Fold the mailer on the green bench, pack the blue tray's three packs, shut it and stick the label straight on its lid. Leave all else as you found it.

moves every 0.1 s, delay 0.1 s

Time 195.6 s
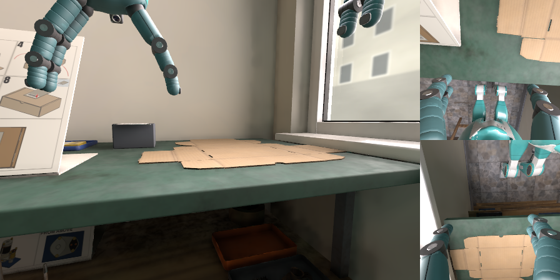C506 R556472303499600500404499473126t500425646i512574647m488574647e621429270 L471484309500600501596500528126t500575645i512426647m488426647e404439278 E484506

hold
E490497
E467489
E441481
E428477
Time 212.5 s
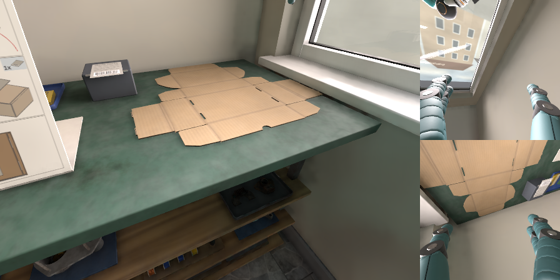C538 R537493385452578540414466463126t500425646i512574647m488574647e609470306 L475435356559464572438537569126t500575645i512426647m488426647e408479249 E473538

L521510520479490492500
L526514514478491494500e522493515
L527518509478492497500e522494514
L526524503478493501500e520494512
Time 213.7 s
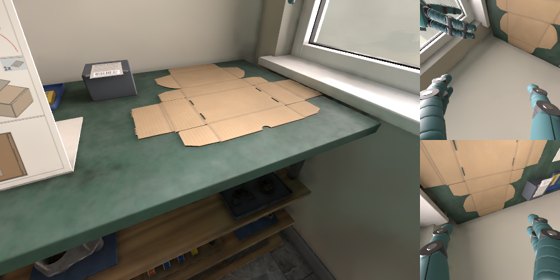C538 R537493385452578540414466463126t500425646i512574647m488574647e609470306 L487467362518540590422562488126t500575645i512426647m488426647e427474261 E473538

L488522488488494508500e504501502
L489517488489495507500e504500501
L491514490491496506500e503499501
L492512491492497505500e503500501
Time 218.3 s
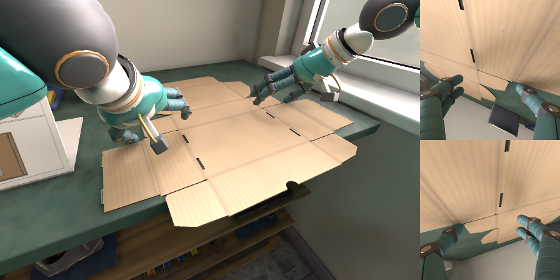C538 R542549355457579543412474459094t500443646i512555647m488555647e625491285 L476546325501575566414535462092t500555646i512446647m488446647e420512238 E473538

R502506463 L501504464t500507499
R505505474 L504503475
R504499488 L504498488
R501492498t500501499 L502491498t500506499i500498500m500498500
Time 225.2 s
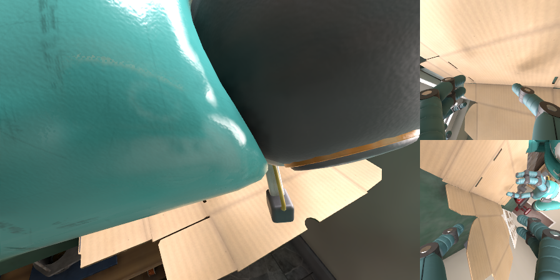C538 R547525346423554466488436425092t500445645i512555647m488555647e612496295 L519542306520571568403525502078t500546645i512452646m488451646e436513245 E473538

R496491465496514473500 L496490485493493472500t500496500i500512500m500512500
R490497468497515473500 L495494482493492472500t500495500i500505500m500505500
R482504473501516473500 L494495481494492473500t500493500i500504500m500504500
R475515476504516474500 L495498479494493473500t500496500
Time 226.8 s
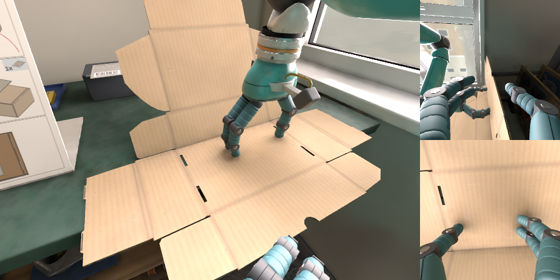C538 R526551320499600501409500458093t500444645i512554646m488554646e599494306 L519551265573514567486599494052t500535645i512466647m488466646e422537175 E473538

hold
hold
Rt500501501 L500500503
L500500504
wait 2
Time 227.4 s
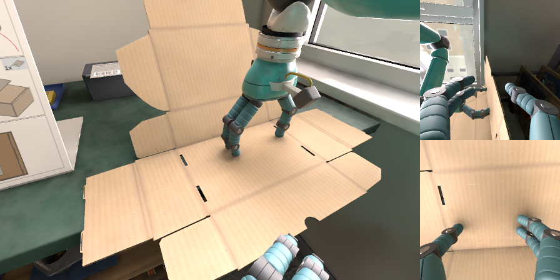C538 R526551319500600500409500458093t500444645i512554646m488554646e599494306 L519551266573515567486599494052t500535645i512466647m488466646e422537175 E473538

Ri500500502 L499500503
L497500507499500500500
Rt500501502 L494501513
L492499518
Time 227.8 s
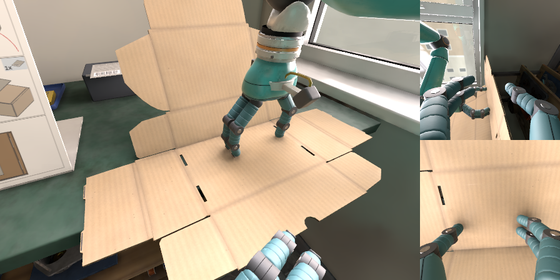C538 R526551319500600500409500458093t500444645i512554646m488554647e599494306 L518551267573515567486599494052t500535645i512466647m488466646e421537177 E473538

Rt500502501 L491494520
L494482514499500501500
L497472508499500502500
L498469508499501502500
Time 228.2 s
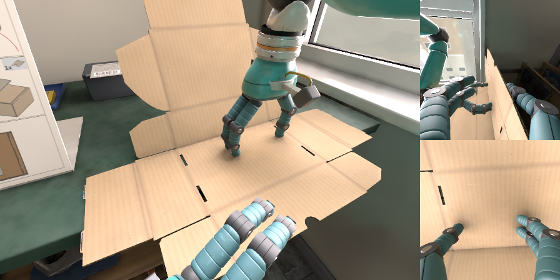C538 R526551319500600500409500458093t500444646i512554647m488555647e599494306 L515547274573516566485599493053t500536645i512466647m488466646e418535183 E473538

L496471512499501502500
L494475518498502503500t500494500
Ri500501501 L492479522498503505500t500492499
L491485525497504506500t500491499
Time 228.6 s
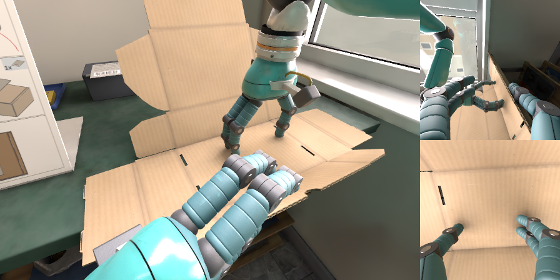C538 R526551320500600500409500458093t500444646i512554647m488555647e599494306 L514536278574520565481598490058t500541646i512466647m488466646e414533191 E473538

Rt500502500 L490491527496505506500t500490499
L490497529495505507500t500490499
L489503530495505507500t500492499
L489509529495505507500
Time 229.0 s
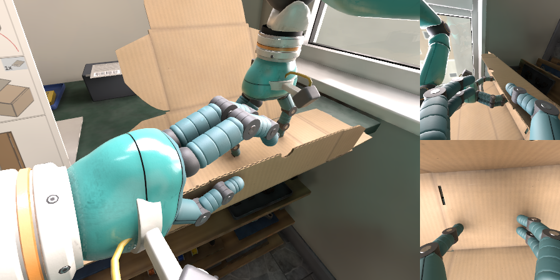C538 R526551320499600500409500458093t500444645i512554647m488555647e599494306 L510532288575531558472595486052t500535645i512466647m488466646e406522209 E473538

L490512524496504506500t500497500
L499503502501500500500t500499500
L506494476505495494500t500495501i500504500m500504500
Rt500502501 L505499456507492492500t500496501i500512500m500512500
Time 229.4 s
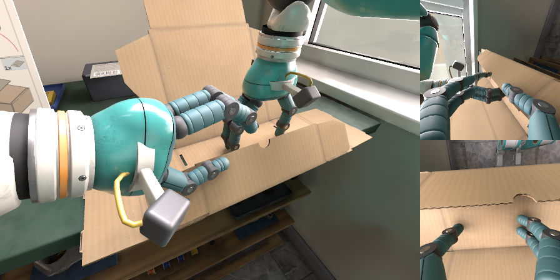C538 R526551319500600500409500458093t500445645i512555647m488555647e599494306 L508533294576537553466593484046t500529645i512466647m488466646e402512219 E473538

L499508449506492493500i500512500
L491516454501496500500i500502500m500502500
L485518464496499509500t500492498i500503499m500503499
L481520474490502517500t500483495i500509497m500509497
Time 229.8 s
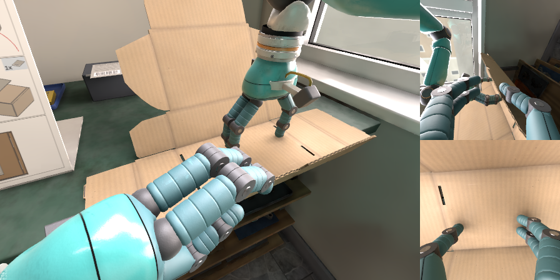C538 R526551320499600500409500458093t500444645i512554647m488555647e599494306 L507535275573528562475596487032t500525645i512476647m488476646e406527192 E473538

L480521480487504522500t500498500i500502500m500502500
L480522486485505525500t500494499i500508499m500507499
L481522489486505523500t500508503i500499502m500499502
Rt500503501 L487514494491503515500i500499501
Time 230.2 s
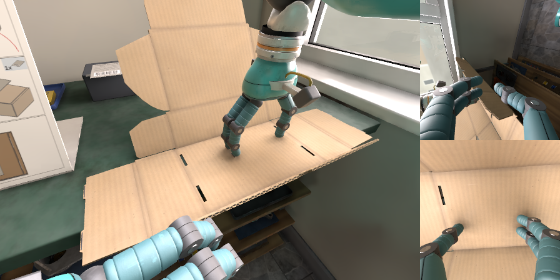C538 R526551320500600500409500458093t500444645i512554647m488555647e599494306 L499545264563558552447581474020t500517644i512480646m488479645e399520194 E473538

hold
hold
hold
Ri500500501
hold
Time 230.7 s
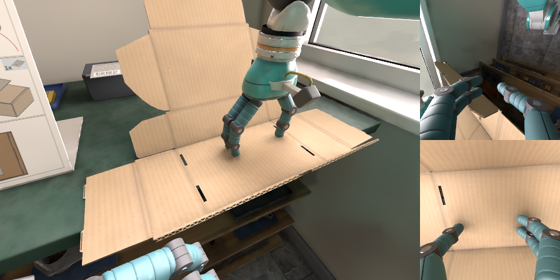C538 R526551320500600500409500458093t500445646i512554647m488555647e599494306 L495548262555570546436571470026t500522646i512479647m488479647e398518200 E473538

Ri500500501 L501501501
Ri500500501
Ri500500501
Ri500500501
Ri500500501
Ri500499500 L500500503t500495500i500504500m500505500
Ri500499500 L497498509i500505500
Ri500499500 L492495517t500495500i500505500m500506500
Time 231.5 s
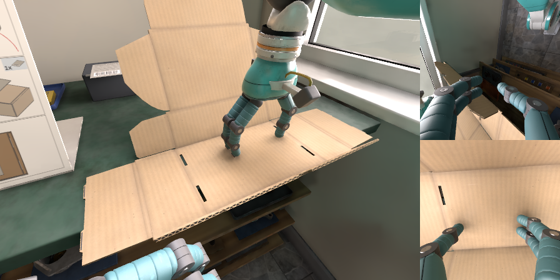C538 R526551320500600500409500458093t500445646i512554647m488555647e599494306 L496549262555570546436571470024t500521646i512479647m488480647e398518200 E473538

Ri500500501m500499500 L484489526t500497499i500503499m500503499
L480485533t500491497i500507498m500507498
L488485540t500497499i500502499m500502499
L499489543t500495498i500504499m500504499
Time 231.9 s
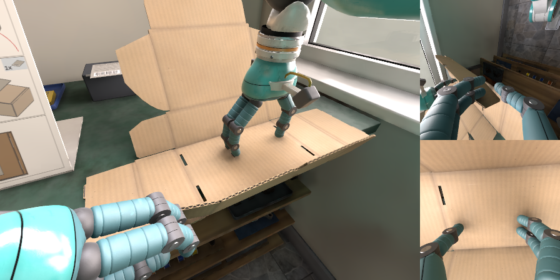C538 R526551320500600501409500458093t500445646i512555646m488555646e599494306 L490544272556569546436571470012t500515645i512485646m488486646e394511206 E473538

L512493541t500504501i500498501m500496501
L521498534t500504502m500495502
Ri500499501 L526502524t500504502i500498501m500494502
L528505516m500497501
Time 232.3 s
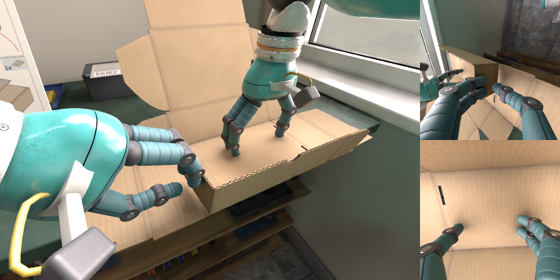C538 R526551320500600501409500458093t500445646i512554646m488555646e599494306 L494540288556569546436571470010t500514645i512487646m488487646e399508220 E473538

Ri500499502 L527507508m500500501
L525508502i500497502m500501500
L519507498
L509505498i500497501
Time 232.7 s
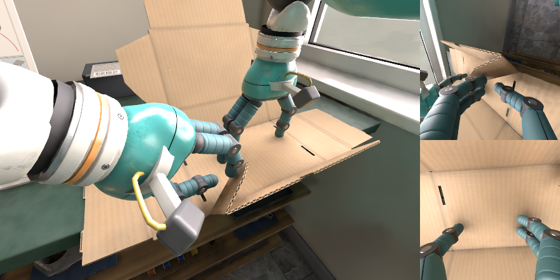C538 R526551320500600501409500458093t500445646i512554646m488554646e599494306 L505543292556569545436571470013t500516646i512487646m488485647e409513228 E473538

L487497504
L465490510
L451488506
Rt500503500 L448491498499500501500i500501500
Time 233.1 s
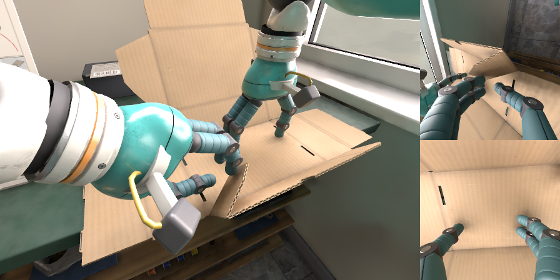C538 R526551320500600500409500458092t500445646i512554647m488554647e599494306 L501541293555569546436571470014t500516646i512484647m488485647e405511226 E473538

L450492505497500507500
L453492519494500514500
L458493533493500516500
L463497540494500514500
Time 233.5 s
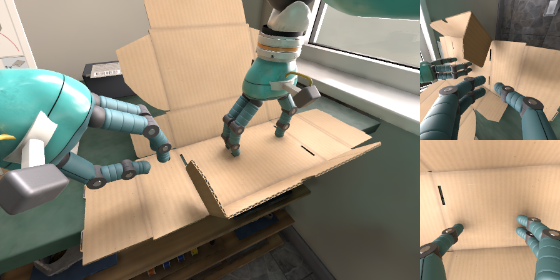C538 R526551320499600500409499458092t500444645i512554647m488554647e599494306 L479537296548576543430563467014t500516646i512484647m488485647e393497223 E473538

Rt500503501 L469501545496500508500
L473505547
L480513548
Ri500499501 L489521545
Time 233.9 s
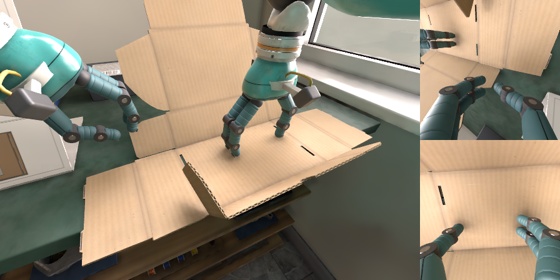C538 R526551320499600500409499458092t500445645i512554647m488554647e599494306 L465537314538584538422551463014t500516646i512485647m488485647e396489233 E473538

L503527531
L513526512501499500500
L516512492502499497500i500501499
Rt500504501 L512497478502500495500e488504483
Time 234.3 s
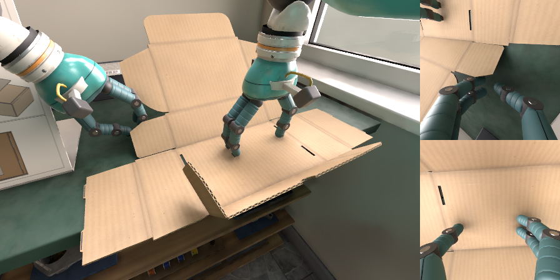C538 R526551320500600500409500459092t500444645i512554647m488554647e599494306 L464547326538584538423552463013t500516646i512485647m488487646e404493240 E473538

L512493470502501494500m500497500e483503478
L513491470503501493500i500501500e484505477
L521490473504501489500m500499500
L531489477505501487500
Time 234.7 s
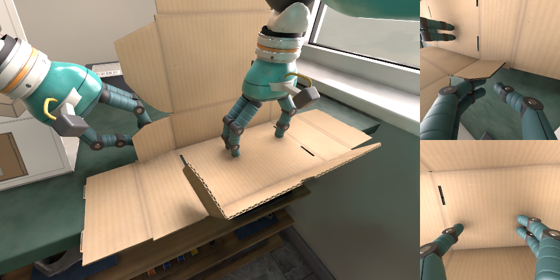C538 R526551320500600500409500458092t500445645i512555646m488554647e599494306 L469544316545579542428560465013t500516646i512485646m488485646e398496231 E473538

L540494488504501490500m500501500
L547497499
L546503509i500486505
Rt500506501 L540507517i500481508
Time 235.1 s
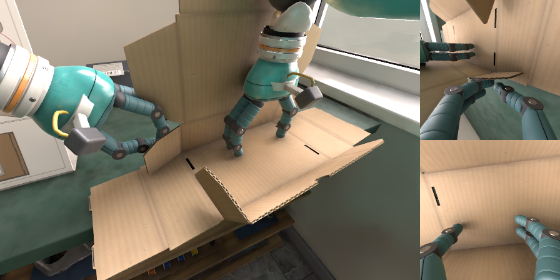C538 R526551319499600500410499457090t500443645i512548646m488554646e600494305 L482541311555570546436571470006t500516646i512500640m488486646e400502229 E473538

Ri500515501 L531511521i500477509
Rt500507501i500521501 L524513523i500474509
Ri500526501 L517513521i500475507m500499501
Rt500507501i500530500 L509509513i500478505
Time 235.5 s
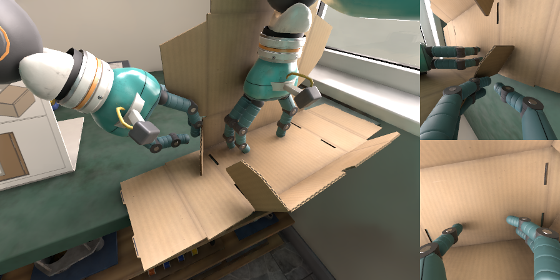C538 R527551320500600500409500458085t500443646i512536646m488554646e600494306 L493543317557568545437572471010t500516646i512492645m488486646e408504236 E473538

Rt500507501i500533499 L500498488i500475506
Ri500534498 L490488463i500475506
Ri500534497 L476484453
Ri500527495 L465488451500499501500t500504500i500499499m500495499
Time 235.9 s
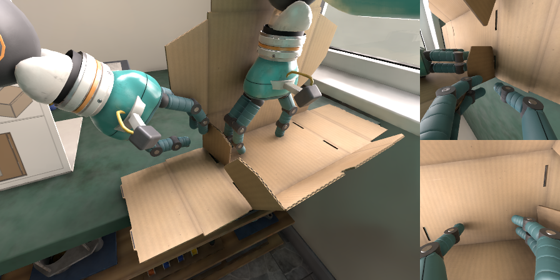C538 R526551320499600500409499458089t500446646i512551647m488554646e599493305 L492542312556569545437571470019t500516646i512474650m488485647e405504232 E473538

Rt500505500i500500499 L462490452503497501500t500508500i500506497m500490499
Ri500484502m500502501 L466492455505495501500i500508497m500492500
Rt500505500i500493503m500501501 L479496472
Rt500508501i500496503m500498501 L492499491i500503499m500499500
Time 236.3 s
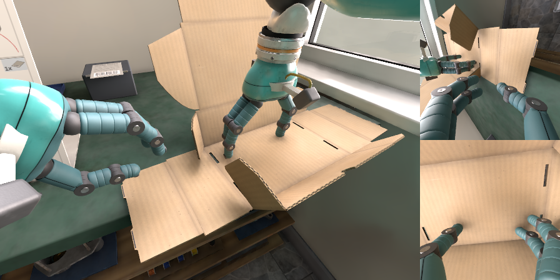C538 R526552320500600502409501458100t500443645i512568645m488553646e599494306 L477537291554568551437572470029t500522646i512474648m488478646e390502211 E473538

Rt500513501i500496503m500494501
Rt500520501i500489503m500488501
Rt500529499i500482503m500481500
hold
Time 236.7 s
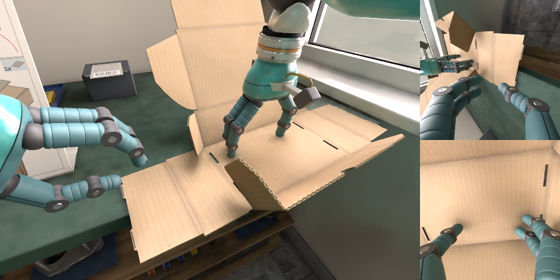C538 R526551320499600501409500458096t500444645i512563647m488551646e599494305 L475537289553567551437572470029t500524646i512477647m488477647e389501208 E473538

Rt500521499i500485502m500490500 L499501501
Rt500507501i500488502m500501501 L499502501
Rt500498501i500491501m500508501
Rt500494501i500493501m500510501
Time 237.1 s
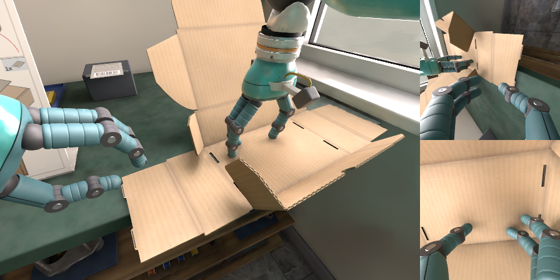C538 R526551320500600501409500458071t500461645i512561647m488536646e599494306 L475537289553567551437572470029t500524646i512477647m488477647e389501208 E473538

Rt500491501i500490500m500512501
Rt500490501i500492500m500513501
R503507499t500490501i500493500m500512500 L503501504t500495500i500506500m500505500
R504495499t500488501i500497500m500513500 L508502509499499500500
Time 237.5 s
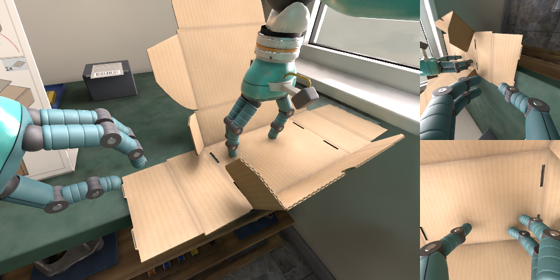C538 R525551320499600501409500458072t500459645i512557647m488540647e599494306 L475537289553567551437572470029t500524646i512477647m488477647e389501208 E473538

R517490503499498500500t500490500i500497500 L512502512498499500500t500495500m500505500
R540491510500495500500t500493500i500500499m500507500 L513502512t500495500i500505500m500505500
R545500510500495500500 L513503512498500500500t500494498i500505498m500504499
R525507505t500498500i500501500 L513504512t500498500i500503500m500503500
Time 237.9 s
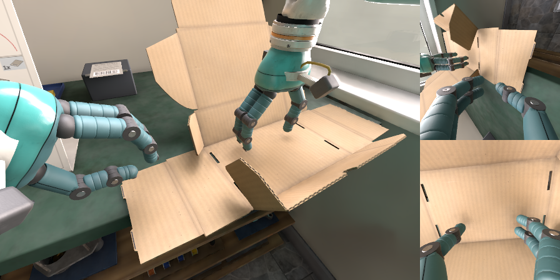C538 R534548321500600501411500455089t500447646i512554647m488552647e606489303 L479537293553568551437571469018t500518646i512483647m488483647e392503213 E473538

R506513501 L512505512498500500500t500494498i500505499m500504499
R499519500 L511505512t500501501i500499501m500499501
R500517500 L509503509499500500500i500499500m500500501
R501516500m500501500 L505503505
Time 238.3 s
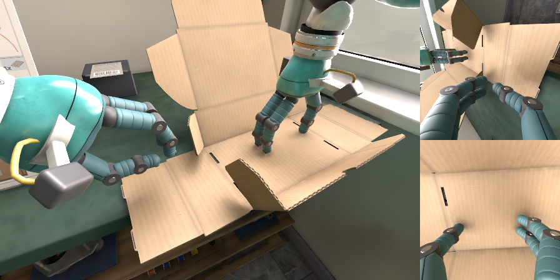C538 R540551322500600501412500453092t500444646i512554646m488553647e611487300 L484539298553569549437571467009t500513644i512487646m488486646e397505220 E473538

Rt500501500 L501502503
R501516500499500499500i500500501m500501500
hold
hold
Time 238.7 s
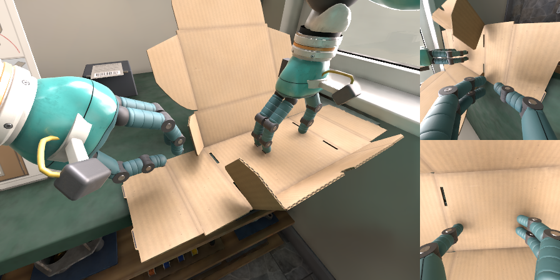C538 R540552323499600500412500453093t500444645i512554646m488554646e611487301 L485539299553570548437570467013t500515646i512485646m488486647e398505222 E473538

hold
L500499503
Rm500502501
Rt500502501i500500502m500502500
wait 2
L495501515499500500500
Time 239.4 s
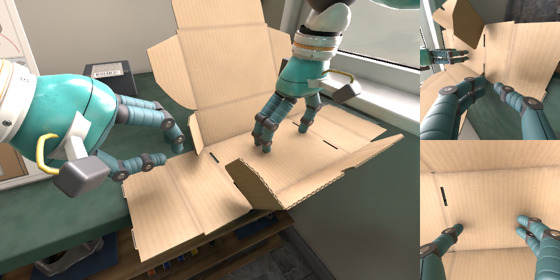C538 R540551323499600500412500453093t500444645i512554646m488554646e611487301 L485539299553570549437570467013t500516646i512485646m488486647e398505222 E473538

L492502528
Rt500502502m500501501 L499504531
L512507525499499501500
L527503514500499500500
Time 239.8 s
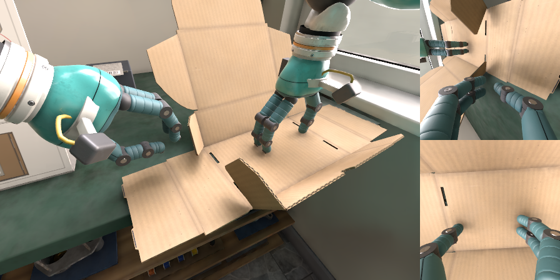C538 R540551323500600500412500453093t500444645i512555646m488555646e611487301 L484540308553570548437570466013t500516646i512485646m488486647e400503227 E473538

L537497504501500499500
L538498504
L533502510
L526505516
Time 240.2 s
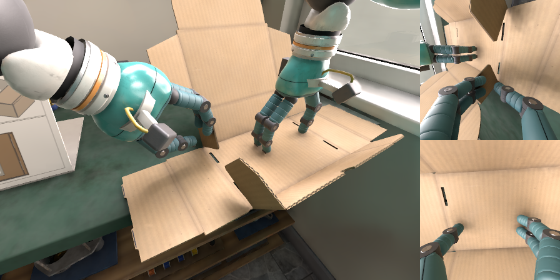C538 R540551323500600500412500453093t500444646i512554646m488555647e610487301 L498540311553570548438571466013t500516646i512485646m488486647e409507235 E473538

L520507520m500499500
Rt500502500 L514509522m500498500
Rm500500499 L509511522
L505509519m500498500
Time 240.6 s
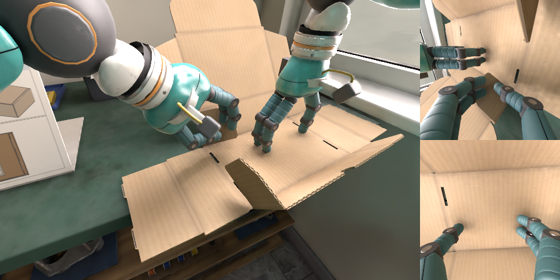C538 R540551323500600500412500453093t500444646i512554646m488555647e610487301 L507542318553570548438571466012t500516646i512485646m488487647e419508242 E473538

L501505510m500498500
Ri500499502 L494495484
L486485458m500500501e469502478
Rt500502501 L475484448m500501500e460500468
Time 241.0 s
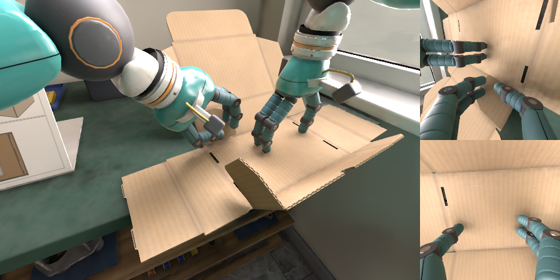C538 R540551323500600500412500453093t500445645i512555646m488555646e610487301 L507543320553570548438571466013t500516646i512485646m488485646e420508242 E473538

L467488450t500505500i500495500m500496500
L465490451502497500500t500508500i500492501m500492500
L468492453504495500500i500493500
L481495471m500495500
